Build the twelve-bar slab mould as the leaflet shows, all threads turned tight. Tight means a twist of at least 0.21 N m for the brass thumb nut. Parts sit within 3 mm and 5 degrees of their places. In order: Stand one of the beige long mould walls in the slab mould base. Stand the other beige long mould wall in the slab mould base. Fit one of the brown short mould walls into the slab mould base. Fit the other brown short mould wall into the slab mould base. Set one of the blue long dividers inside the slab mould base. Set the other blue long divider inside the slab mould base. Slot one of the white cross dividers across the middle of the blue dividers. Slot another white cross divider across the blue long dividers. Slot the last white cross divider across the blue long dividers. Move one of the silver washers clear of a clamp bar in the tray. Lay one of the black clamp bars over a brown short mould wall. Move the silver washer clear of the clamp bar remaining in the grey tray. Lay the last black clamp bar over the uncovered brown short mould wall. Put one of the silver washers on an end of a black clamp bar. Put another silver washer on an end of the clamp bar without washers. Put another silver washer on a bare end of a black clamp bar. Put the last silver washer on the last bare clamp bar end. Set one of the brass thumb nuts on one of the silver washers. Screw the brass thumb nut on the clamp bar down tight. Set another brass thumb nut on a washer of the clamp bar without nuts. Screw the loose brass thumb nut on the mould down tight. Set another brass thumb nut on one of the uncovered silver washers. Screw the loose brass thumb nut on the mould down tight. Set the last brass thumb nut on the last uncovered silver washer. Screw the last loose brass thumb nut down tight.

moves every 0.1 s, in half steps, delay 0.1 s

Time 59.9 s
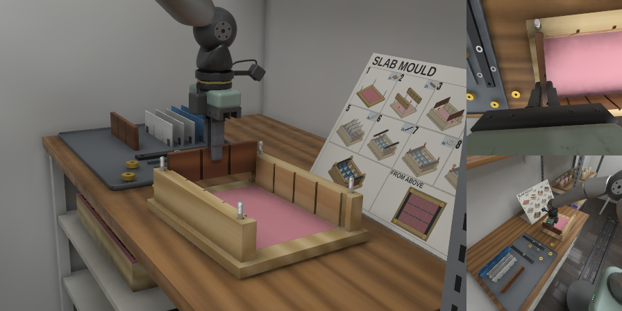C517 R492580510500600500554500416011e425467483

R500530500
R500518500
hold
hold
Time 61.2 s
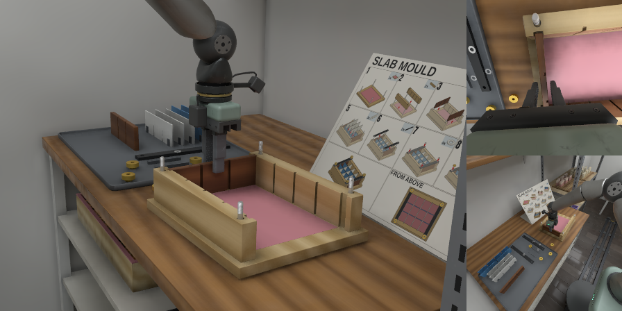C517 R492580510500600500554500416024e425466482

R465450557500476500500
R453468578500466500500
R447488589500462500500
R444496596500460500500
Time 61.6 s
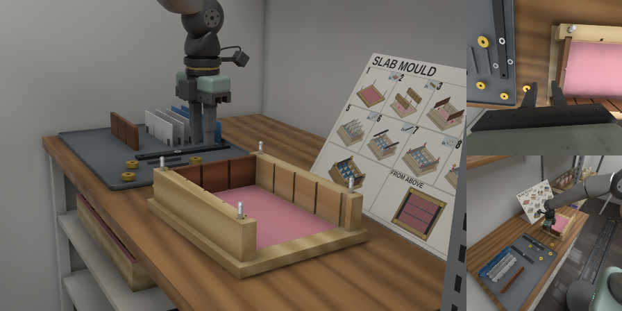C517 R485572522500600500568500426028e420461486

R445498595500460500500
R445500595500460500500
R443500594500460500500
R445500595500458500500
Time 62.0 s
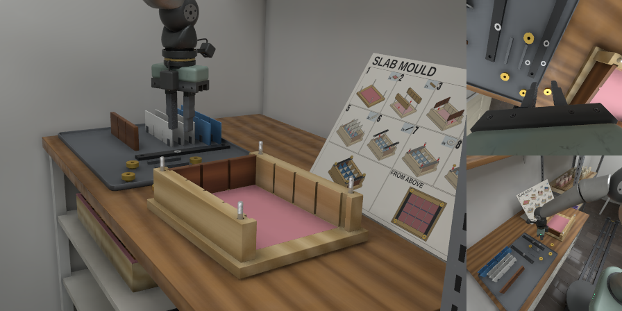C517 R472571543500600500587500451028e417460494

R445500595502460501500e500512534
R445500595502460501500
R445500593500460500500
R443500594500460500500
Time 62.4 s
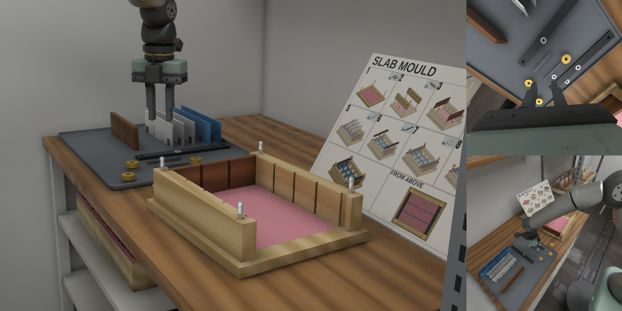C517 R460571564500600500598500480028e416462503

R445500595500460500500
R445502595500460500500
R445502595500460500500
R444502590500460500500
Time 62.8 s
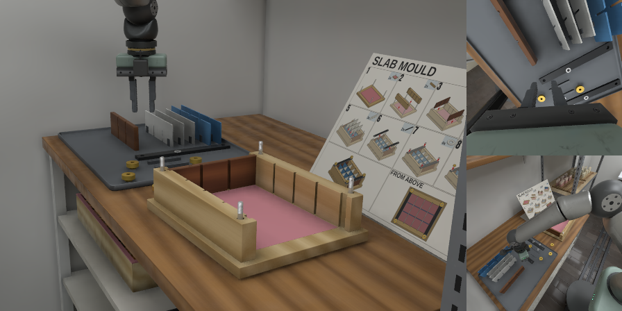C517 R445572588500600500599500515028e414468518

R451504584500464500500
R456508575502468501500
R465514559502474501500
R472518545500482500500
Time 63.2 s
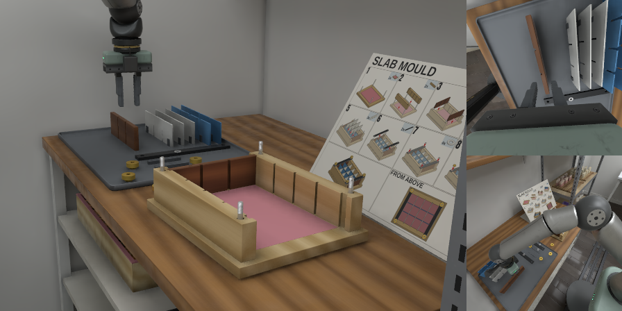C517 R434573605500600500591500541028e413475528

R482520530500488500500
R492518514
R498512506500498500500
hold
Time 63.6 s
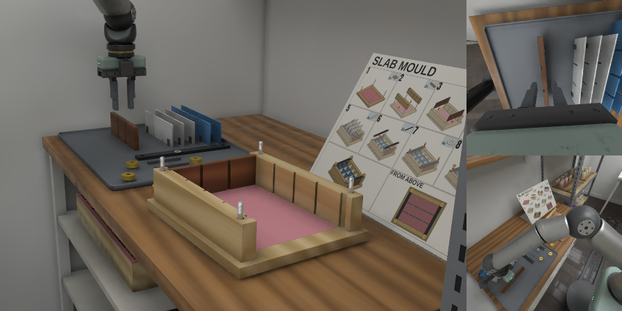C517 R431577611500600500588500548028e413478532

hold
hold
hold
hold
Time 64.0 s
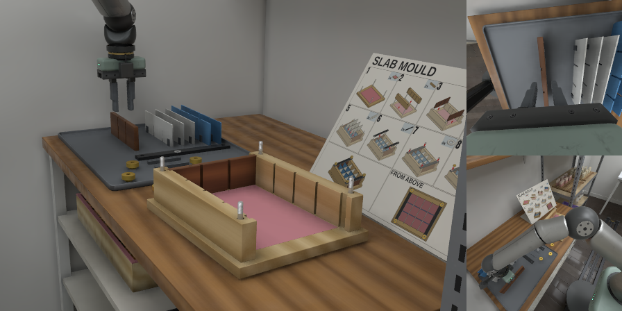C517 R431577611500600500587500548028e413479532

R501510498e508506497
R501522498
R503528499
R500530500
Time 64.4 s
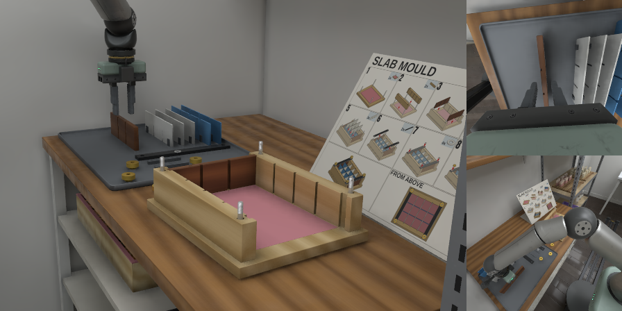C517 R431581611500600500588500548028e414481533

R500532500
R500530500
R500522500
R500514500
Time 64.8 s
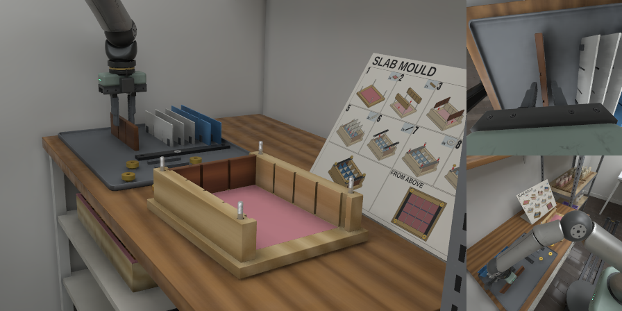C517 R431587611500600500587500548028e415484534

hold
hold
R502500501501500498472
hold
